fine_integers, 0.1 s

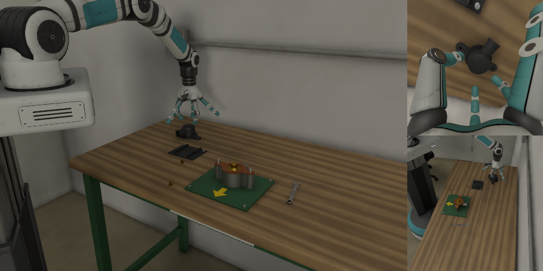R 561 487 82, 1 0 -100, -11 99 0, 75, tips 0 -46 147, 113 -37 129, 26 37 146, -27 37 147, -113 -37 129. Base. Camera 159 -820 546, 31 88 -37, 94 -34 -1
56080,48744,8194,-1711,31303,2,7513,0,-4580,14681,11258,-3680,12913,2639,3702,14637,-2670,3676,14661,-11301,-3668,12904,0,0,0

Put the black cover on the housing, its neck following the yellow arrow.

55646,48928,6774,-1850,31311,-21,7611,0,-4654,14696,11266,-3692,12901,2714,3749,14644,-2604,3621,14681,-11293,-3624,12890,0,2,0
